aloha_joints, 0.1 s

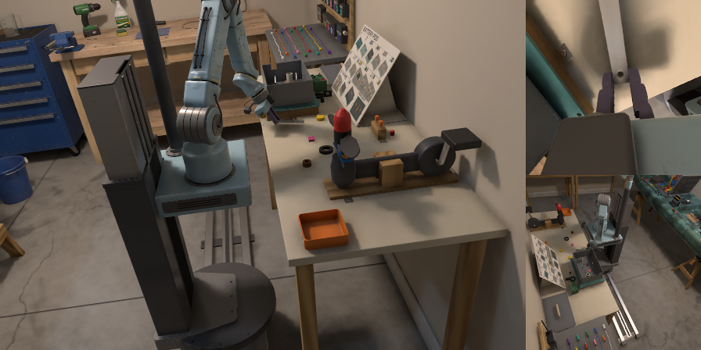R joints -65 34 0 132 -83 39 143, 313 307 858, 50 -18 -85, -33 -94 0, 18. Torso joints 499. Base. Camera 214 -1201 1539, 1 85 -52, 99 -8 -11
[-1.140, 0.594, -0.002, 2.299, -1.441, 0.675, 2.499, 0.25, 0.499, 0.000, 0.000, 0.000]

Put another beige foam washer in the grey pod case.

[-1.145, 0.610, -0.007, 2.298, -1.459, 0.667, 2.526, 0.00, 0.499, 0.000, 0.000, 0.000]
